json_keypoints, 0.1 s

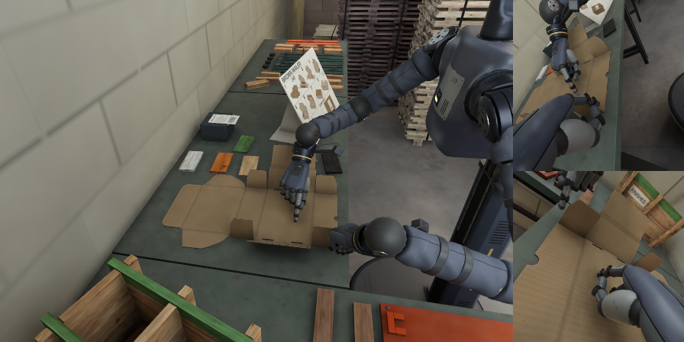R 486 106 826, 2 7 -100, 24 97 8, 0, tips 33 78 95, 29 109 122, 6 40 64, -10 38 59, -22 37 55. L 347 323 862, 2 -4 -100, -45 89 -5, 0, tips 32 -78 94, 28 -110 121, 5 -40 64, -10 -38 59, -22 -38 54. Base. Camera 454 913 1528, 16 -80 -58, -99 -17 -4
{"right": {"points": [484.6, 97.4, 945.6, 484.0, 96.6, 825.2, 488.9, 116.0, 826.7], "thumb": [32.7, 78.1, 94.7], "index": [28.6, 109.4, 122.3], "middle": [5.8, 40.3, 64.1], "ring": [-9.6, 37.8, 58.7], "little": [-22.2, 37.3, 54.7]}, "left": {"points": [344.8, 328.4, 981.9, 343.0, 332.3, 861.5, 352.0, 314.5, 862.5], "thumb": [32.4, -77.6, 94.0], "index": [28.5, -110.1, 121.4], "middle": [5.4, -40.0, 64.0], "ring": [-9.5, -37.9, 58.6], "little": [-21.9, -37.6, 54.3]}, "base": [0.0, 0.0, 0.000]}

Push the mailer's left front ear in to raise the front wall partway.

{"right": {"points": [484.7, 101.2, 935.0, 482.9, 95.0, 814.7, 487.8, 114.4, 815.3], "thumb": [33.3, 78.5, 94.6], "index": [28.7, 103.0, 124.1], "middle": [5.7, 40.3, 64.0], "ring": [-9.4, 37.3, 59.1], "little": [-21.9, 37.1, 55.4]}, "left": {"points": [358.0, 329.1, 989.7, 356.1, 332.7, 869.4, 365.1, 314.9, 870.4], "thumb": [32.3, -77.6, 93.9], "index": [28.3, -109.5, 121.1], "middle": [5.4, -40.0, 63.9], "ring": [-9.4, -37.4, 59.1], "little": [-21.8, -37.6, 54.2]}}
